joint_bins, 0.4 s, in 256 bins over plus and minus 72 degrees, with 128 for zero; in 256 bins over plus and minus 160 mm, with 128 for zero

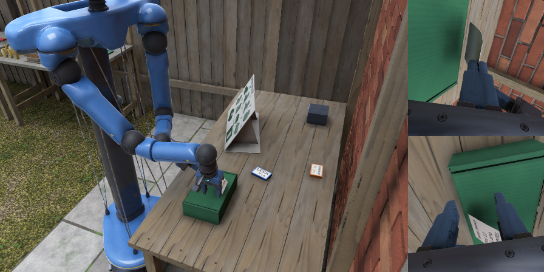R joints -19 39 64 10 -104 -91, 612 4 149, -6 16 -98, -93 -38 0, 50. L joints -41 -1 107 -53 -76 -28, 521 62 166, 80 33 -50, 46 19 87, 0. Torso joints 705. Base. Camera 1253 -655 1057, -59 58 -57, 72 69 -4

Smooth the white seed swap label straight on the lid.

125 128 127 125 129 130 110 128 127 129 129 129 127 6 128 128 128 128
